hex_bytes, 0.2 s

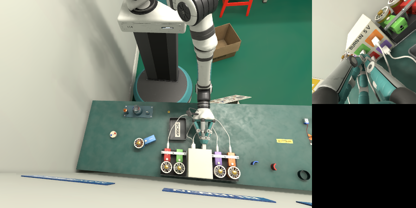R 124 801 139, -7 21 -98, 24 95 18, 1, tips 0 -7 148, 6 0 150, 4 8 151, -6 8 147, -8 -3 151. Base. Camera 1681, -12 92 38, 99 13 0

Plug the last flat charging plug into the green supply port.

80C7E982E800800800FFF800800800800800800800800800800800800800800800800800800
